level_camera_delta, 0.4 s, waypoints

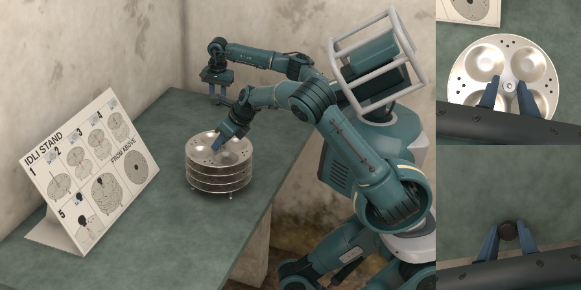R 1 1068 1951, 0 100 0, -93 0 37, 31. L 6 948 1467, -43 86 27, 53 0 85, 32. Base. Camera 1090, 0 55 84, 100 0 0

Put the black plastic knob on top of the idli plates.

R500456493500461500469 L515458468500500500500 B500500500
